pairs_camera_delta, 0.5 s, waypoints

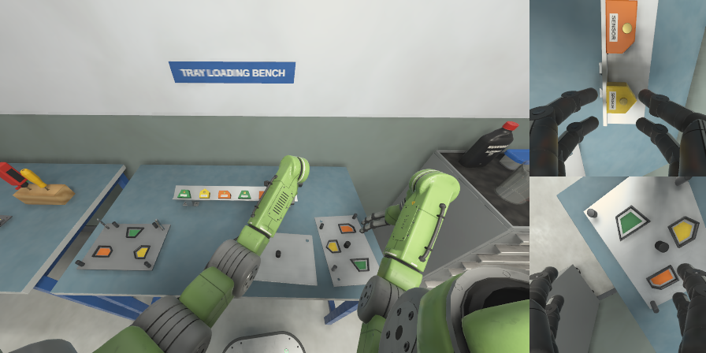R 417 202 651, 0 70 71, -88 -34 33, 126, tips 18 -74 147, 18 74 147, -18 74 147, -18 -74 147. L 89 70 805, 1 36 93, 2 -93 36, 44, tips 18 30 147, 18 -30 147, -18 -30 147, -18 30 147. Base. Camera 744, 0 -70 -71

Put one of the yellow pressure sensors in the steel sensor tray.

R: position x=+0 y=+0 z=+0 rotation rx=+0.0 ry=+0.0 rz=+0.0 middle middle_x=+0 middle_y=+0 middle_z=+0 ring ring_x=+0 ring_y=+0 ring_z=+0 | L: position x=+2 y=+8 z=+17 grip=-8 thumb thumb_x=+0 thumb_y=-2 thumb_z=+0 index index_x=+0 index_y=+2 index_z=+0 middle middle_x=+0 middle_y=+2 middle_z=+0 ring ring_x=+0 ring_y=-2 ring_z=+0 | base forward=+0 left=+0 turn_left=+0.0
